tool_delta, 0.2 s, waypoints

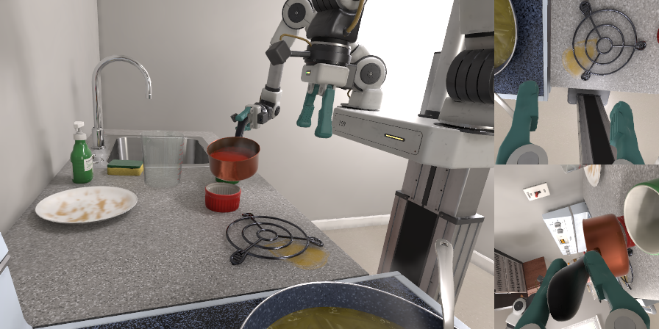R -9 129 905, -49 20 -85, 8 98 18, 16. L 111 60 475, -5 100 1, -15 -2 99, 72. Camera 1221, 2 27 96, 100 -8 0

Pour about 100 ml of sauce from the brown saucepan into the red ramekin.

R499496502501500500485 L500500500
